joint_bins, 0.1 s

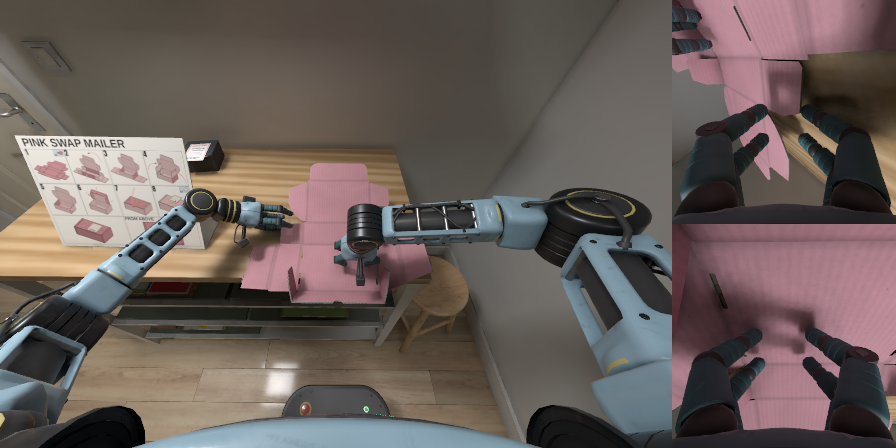R joints 83 29 -103 110 61 -76 -2, 453 -53 24, 31 0 -95, 1 100 0, 44, tips 19 -30 131, 19 30 131, -19 30 131, -19 -30 131. L joints 38 45 -43 82 103 -56 -97, 565 155 43, 28 -77 -57, 35 64 -68, 34, tips 19 25 131, 19 -25 131, -19 -25 131, -19 25 131. Torso joints 713. Base. Head 0 50. Camera 128 0 549, 64 0 -77, 0 -100 0

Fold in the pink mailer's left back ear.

128 128 128 128 128 128 128 102 128 128 128 128 128 128 128 128 128 128 128 128 132 135 121 143 117 134 148 78 128 128 128 128 128 128 128 128 128 128 128 128 128 128 128 128 128 128
